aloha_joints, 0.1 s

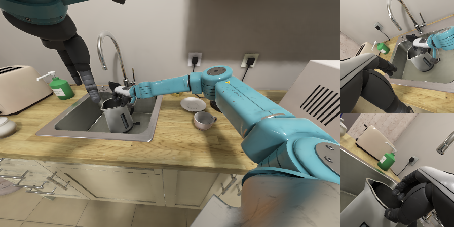R joints 106 40 -108 78 32 -15 73, 749 -188 46, 47 23 -85, 81 26 52, 30, tips 15 24 124, 21 69 125, 4 69 125. L joints 124 -5 -63 83 69 -115 79, 467 -72 276, 0 0 -100, -100 0 0, 96, tips 15 12 123, 21 -106 124, 4 -106 125. Torso joints 216. Camera 172 -56 387, 59 -51 -63, -66 -76 0
[2.157, -0.079, -1.103, 1.448, 1.212, -2.002, 1.385, 1.00, 0.015, 0.012, 0.123, 0.021, -0.106, 0.124, 0.004, -0.106, 0.125, 1.844, 0.695, -1.894, 1.357, 0.553, -0.269, 1.279, 0.31, 0.015, 0.024, 0.124, 0.021, 0.069, 0.125, 0.004, 0.069, 0.125, 0.216]

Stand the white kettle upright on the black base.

[2.157, -0.080, -1.103, 1.448, 1.212, -2.002, 1.384, 1.00, 0.015, 0.012, 0.123, 0.021, -0.106, 0.124, 0.004, -0.106, 0.125, 1.869, 0.656, -1.986, 1.314, 0.644, -0.238, 1.247, 0.31, 0.015, 0.025, 0.124, 0.021, 0.069, 0.125, 0.004, 0.069, 0.125, 0.216]
